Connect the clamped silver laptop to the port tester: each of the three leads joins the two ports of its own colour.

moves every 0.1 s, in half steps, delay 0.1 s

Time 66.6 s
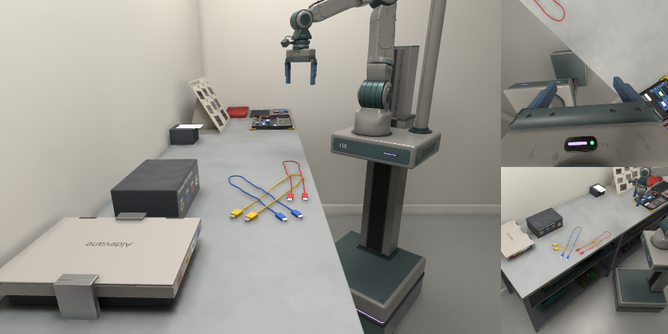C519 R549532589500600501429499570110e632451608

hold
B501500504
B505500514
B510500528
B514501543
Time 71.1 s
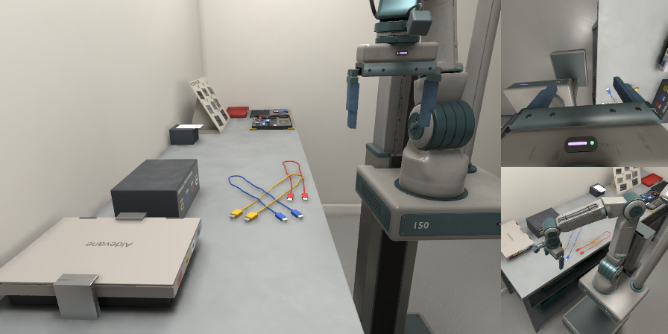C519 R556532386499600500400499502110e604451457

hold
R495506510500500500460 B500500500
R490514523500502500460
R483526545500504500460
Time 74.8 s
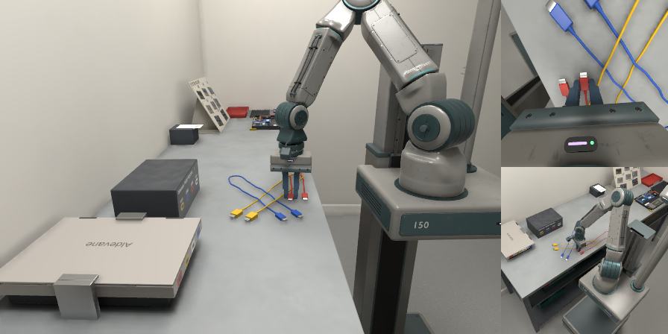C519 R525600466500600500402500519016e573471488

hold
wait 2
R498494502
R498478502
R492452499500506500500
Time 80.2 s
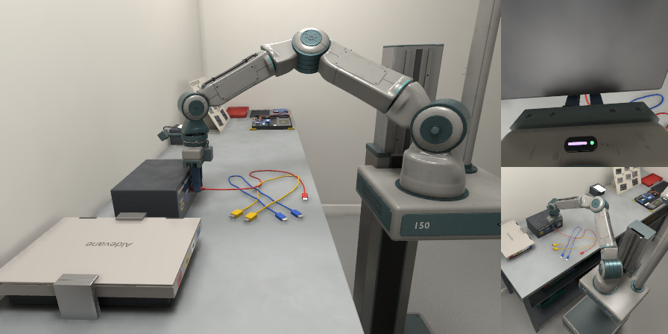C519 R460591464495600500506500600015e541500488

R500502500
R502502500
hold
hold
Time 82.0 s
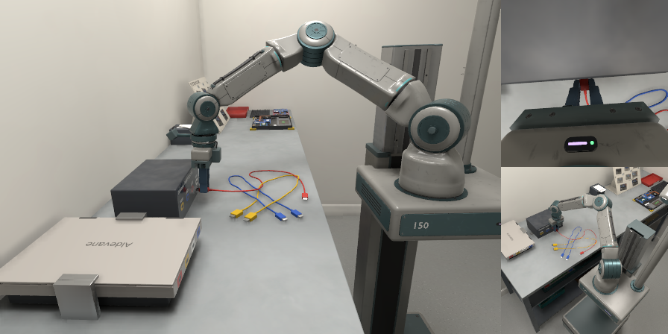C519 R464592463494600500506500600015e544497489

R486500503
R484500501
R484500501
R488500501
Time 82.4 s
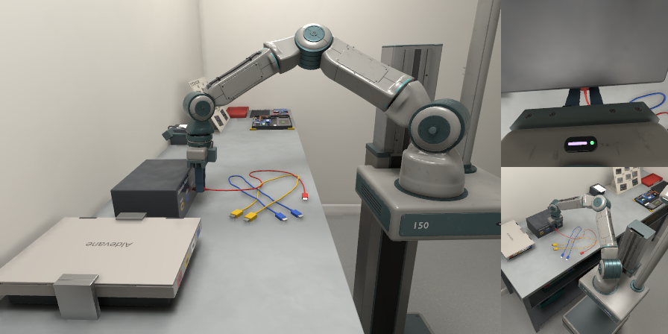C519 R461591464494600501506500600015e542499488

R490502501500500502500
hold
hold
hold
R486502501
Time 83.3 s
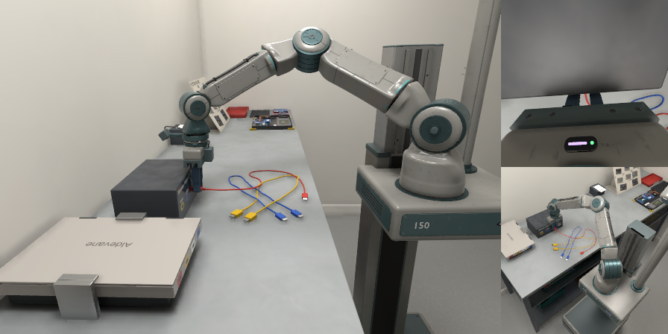C519 R460591464496600501506500600015e540501488

hold
R484502501
R494502500
R498502500
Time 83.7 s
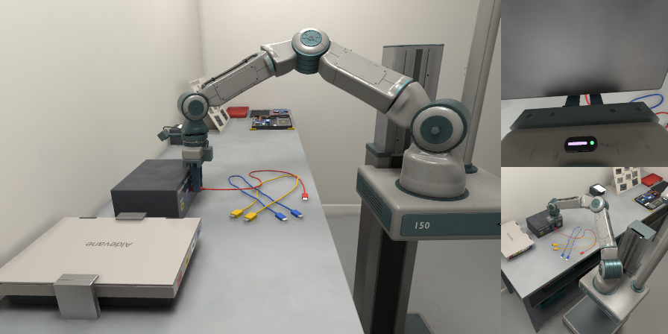C519 R460591464497600501506500600015e540501488

R500502500
hold
hold
hold
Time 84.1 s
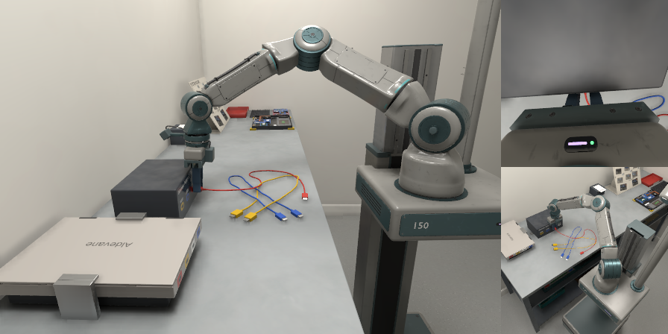C519 R460591464493600501506500600015e541500488

R492502499
R482502501
R472502502
R466502502
R464502502
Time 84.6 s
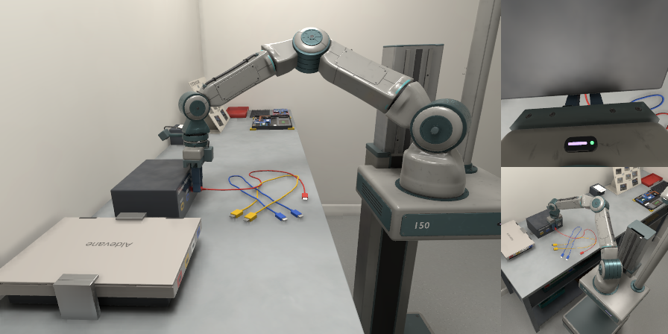C519 R460591464497600501506500600015e540502487

R466502502
R480504501
R494504500
R498502500
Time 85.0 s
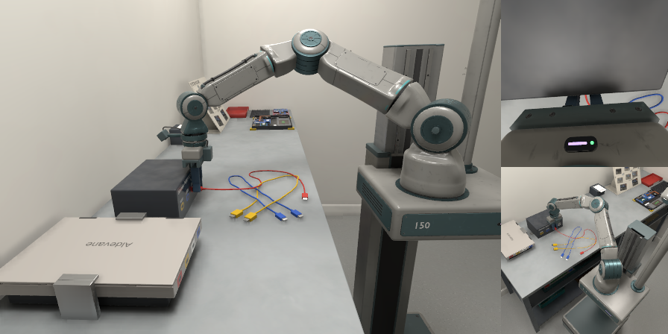C519 R460591464497600501506500600015e539502487

R500502500
R502502500
hold
hold
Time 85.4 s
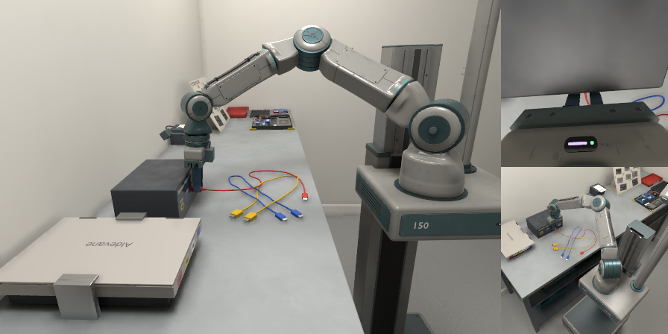C519 R460591464493600501506500600015e541500488

R512500499
R522500497
R530500498
R530500496
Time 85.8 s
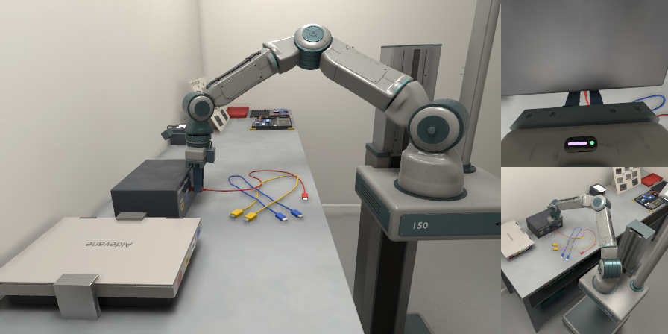C519 R461591464492600501506500600015e543498489

R514502499
hold
hold
hold
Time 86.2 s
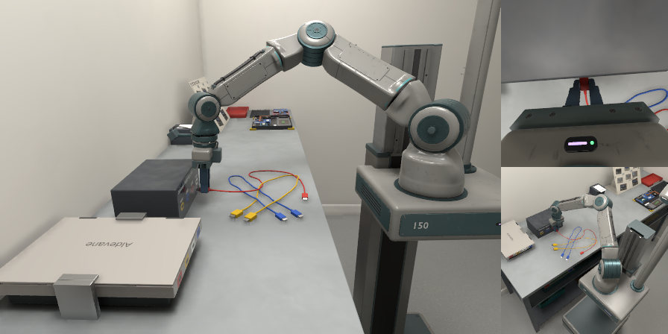C519 R465592464493600501506500600015e544497490

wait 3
R496498500
R492498499
R488500499
R484500501
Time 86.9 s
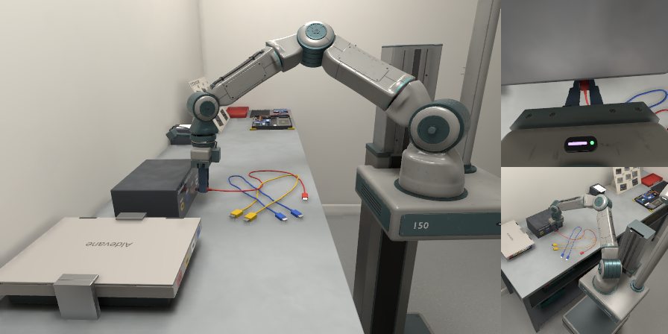C519 R463592464493600500506500600015e543498489

R482500501
R484500501
R486500501
hold
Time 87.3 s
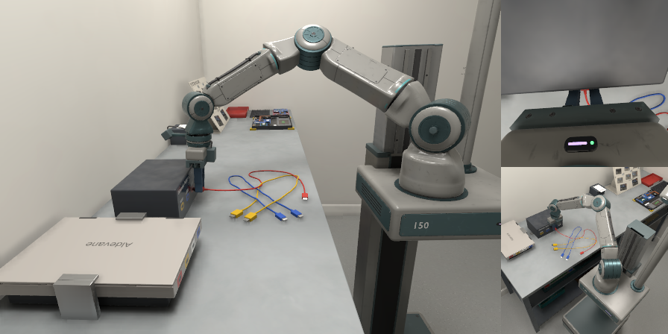C519 R461591464494600501506500600015e542499489

hold
hold
R486502501
R478502501
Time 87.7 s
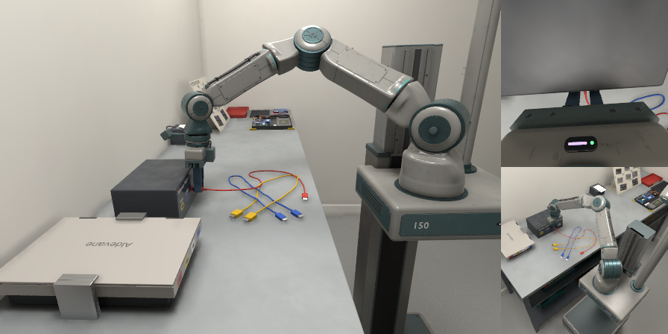C519 R460591464494600501506500600015e541500488

R476502500
R472502500
R470502500
R472502500
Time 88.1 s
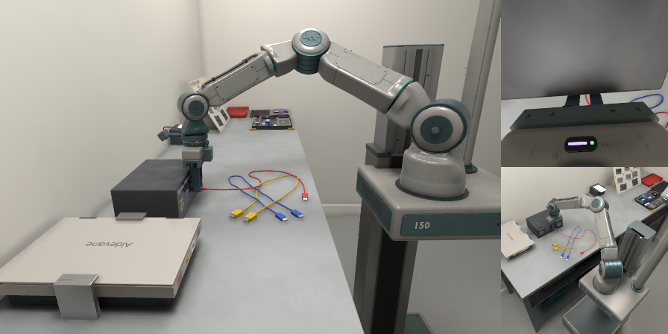C519 R460591464498600501506499600015e539502487

R482502501
R492502499
R498502500
R500502500
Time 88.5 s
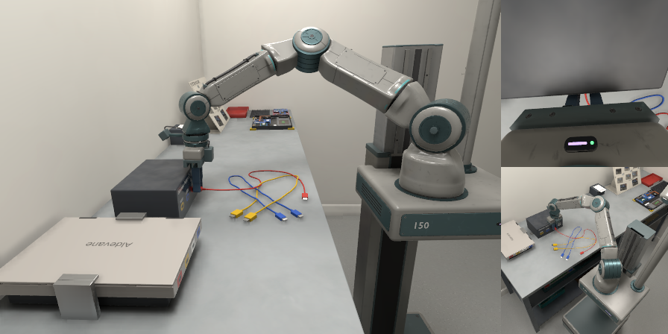C519 R460591464494600501506500600015e541500488

hold
hold
hold
R490502499
R480502501
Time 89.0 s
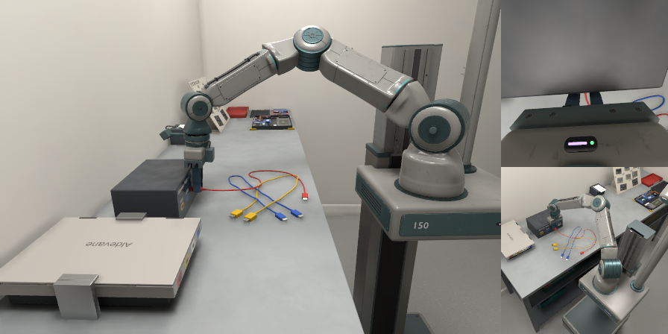C519 R460591464494600501506500600015e541500489

R472502500
R464502502
hold
hold
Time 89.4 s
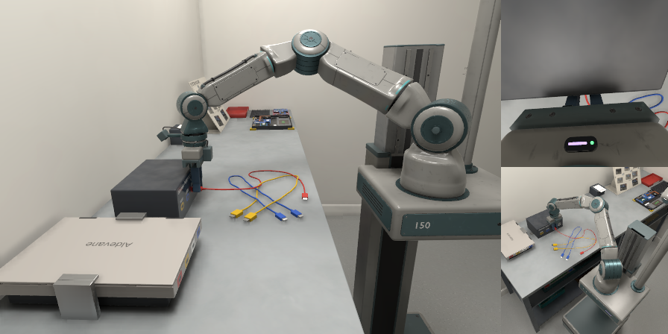C519 R460591464499600501506500600015e539502487

R478504501
R492504499
R498502500
R500502500
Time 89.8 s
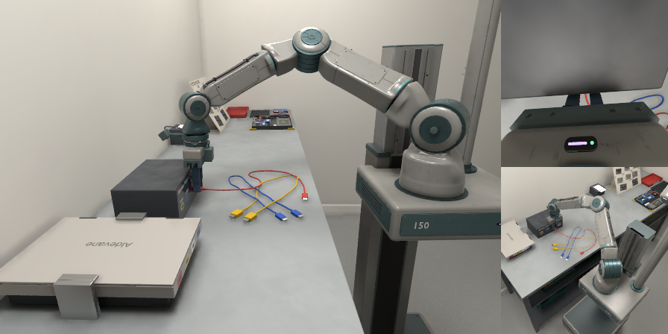C519 R460591464495600501506500600015e540501488

hold
hold
hold
R510500499
R520500497
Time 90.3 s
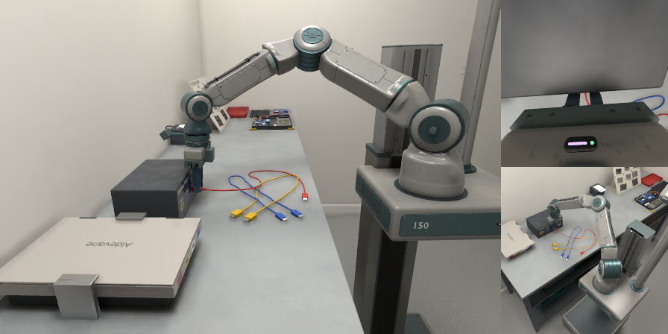C519 R460591464493600501506500600015e541500489

R530500496
R532502496
R516502499
hold
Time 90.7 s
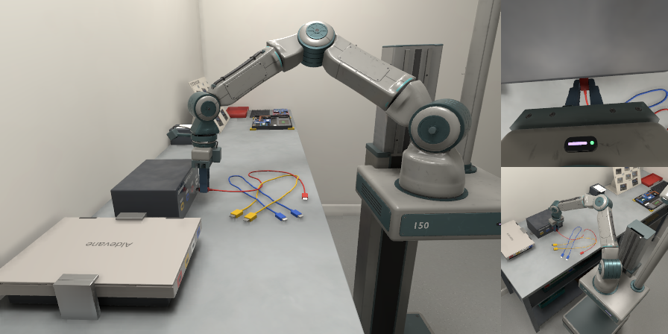C519 R465592463493600501506500600015e544497490

hold
hold
hold
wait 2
R498498502498500494500
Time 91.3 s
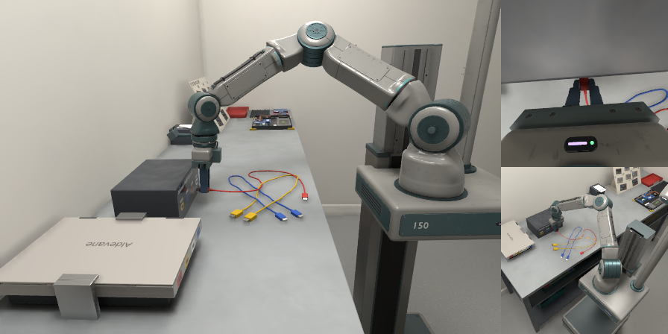C519 R465592463493600501506500600015e544497490

R494496502499500488500
R490496501499500490500
R486498499500500496500
R484498501
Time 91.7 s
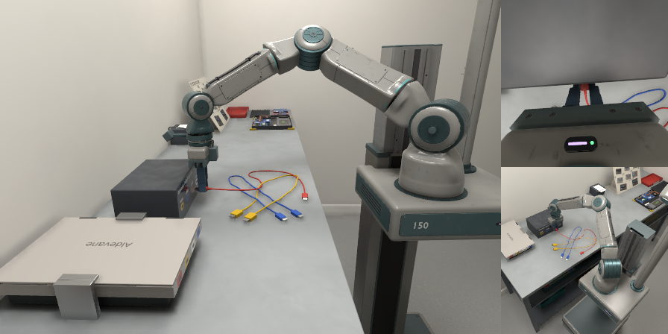C519 R464591464499600500506500600015e542500489

R480500501
R474500502
R466500502
R472500502
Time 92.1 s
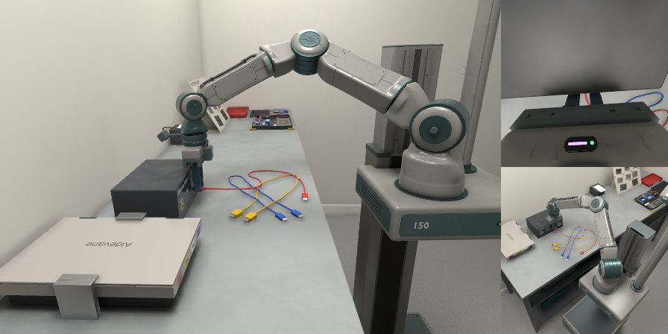C519 R460591464501600500506500600015e539503487

hold
R484502501
R494502500
R500502500
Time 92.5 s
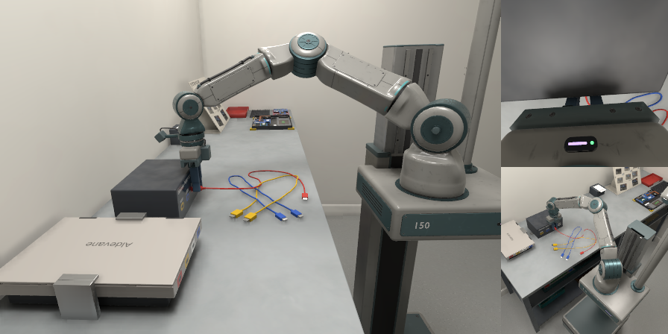C519 R460591464502600500506500600015e538504487

R502500500
R504500500
hold
hold
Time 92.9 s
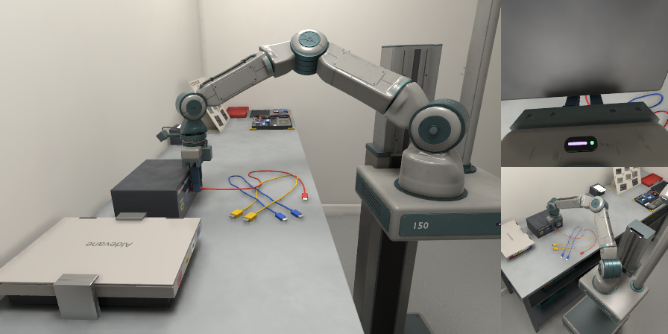C519 R460591464499600500506500600015e539502488

R504500500500500498511
hold
hold
hold
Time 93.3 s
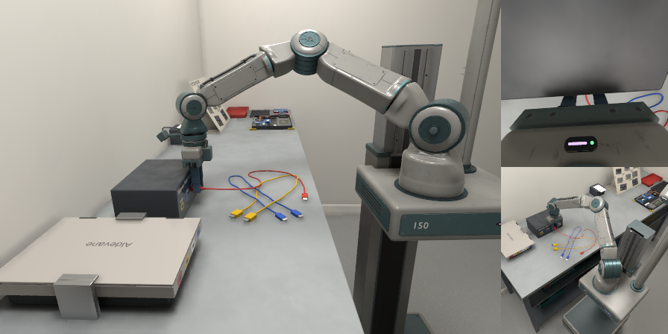C519 R460591464500600500506500600026e539502488

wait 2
R502488500
R506476498500498500507
R522458493500496500500e522462497
R539450486500488500500
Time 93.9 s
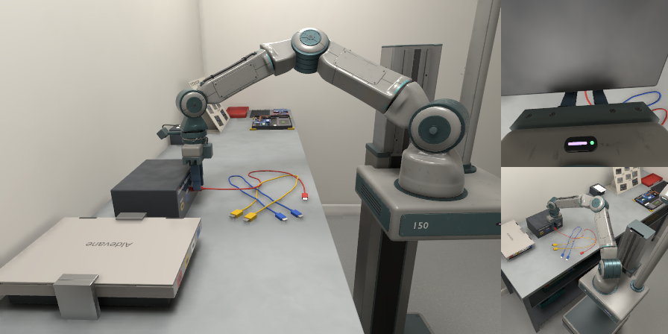C519 R461589464500600500505500600034e540501488

R556462466500466502500
R572486447500446500500
R581498431500430500500
R585500425500424500500
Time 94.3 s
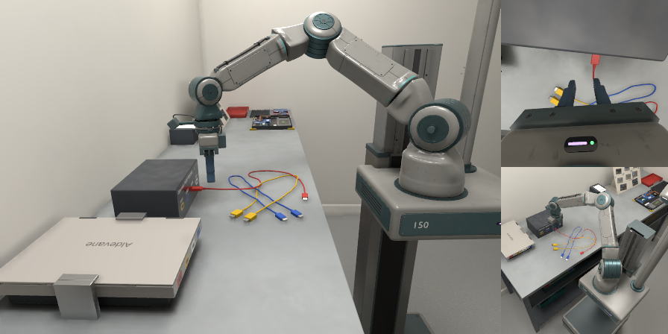C519 R475581455499600500475500597033e550489489

R583500429500426500500
R576504437498432498500
R561510448498446498500
R545514461500460498500
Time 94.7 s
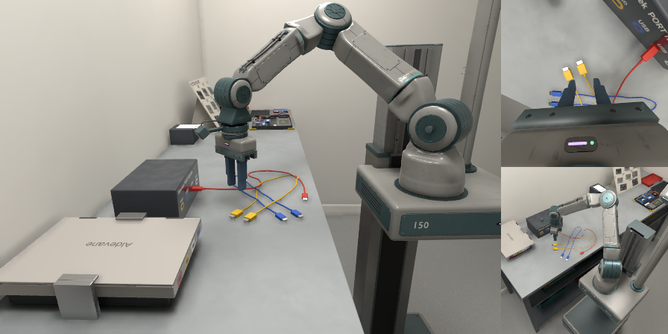C519 R490582442499600500433500574033e554486490

R526518476500476500500
R513520489500488500500
R504514498
hold
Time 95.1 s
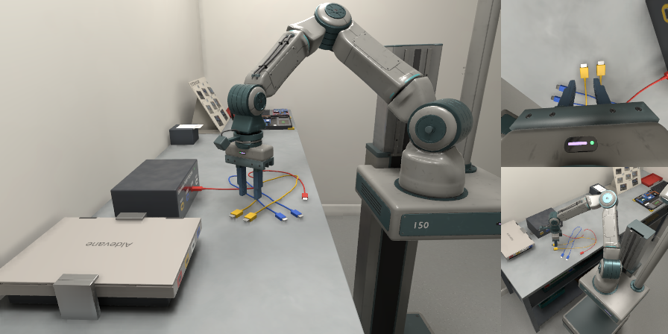C519 R497585436500600500419500558033e553486490

hold
R500500500
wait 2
R500510500
R500520500500502500500
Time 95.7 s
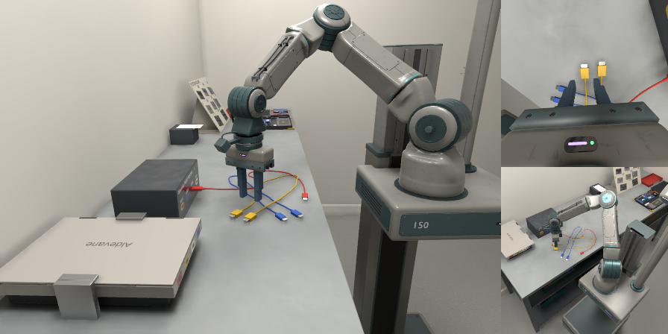C519 R497586436500600500419500558033e553487490

R500536500500504500500
R498546500
R498544500500502500500
R498536498
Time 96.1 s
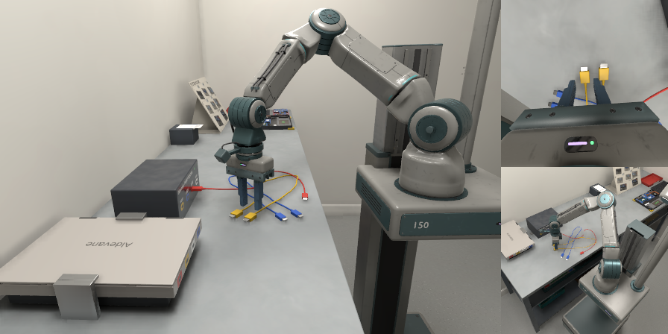C519 R497593436500600500420500560033e550490490

R500528500
R502520500
R502512500
hold
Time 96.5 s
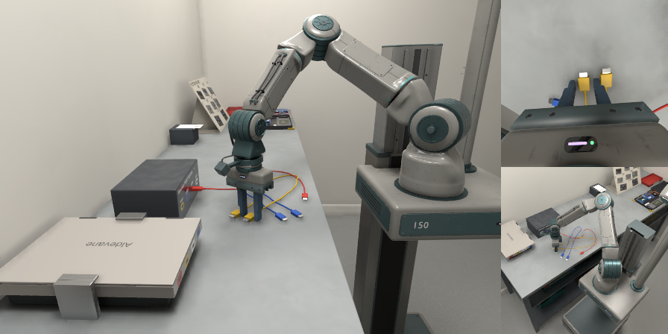C519 R496600436500600500420500560033e547493489

hold
R500502500500500500466
hold
hold
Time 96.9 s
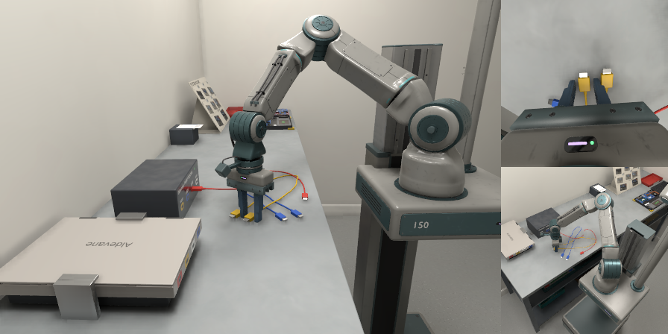C519 R496600436500600500420499560020e547493489

hold
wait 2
R500488498
R500472496
R499448492500504500500
